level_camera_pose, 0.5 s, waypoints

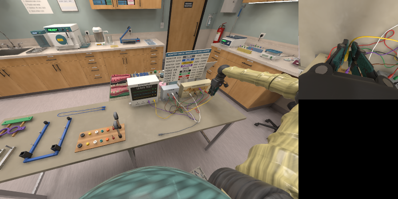R 588 592 744, -2 100 1, -94 -1 -33, 11. Base. Head -16 42. Camera 1516, 0 67 74, 100 1 0
R647648436498600501406499467011 B500500500 E500500

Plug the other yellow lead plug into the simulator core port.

R653653448499600501403500475000 E501500
